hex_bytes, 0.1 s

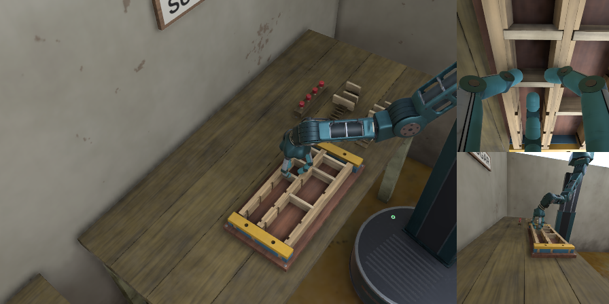R 127 1185 903, -5 100 -7, 37 -5 -93, 32, tips 0 -24 153, 22 13 153, -20 11 153. Base. Camera 1260, -6 77 64, 100 7 0

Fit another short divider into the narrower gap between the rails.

8AA78D7A380E8047FFC298008008007E77F17FE800800800800800800
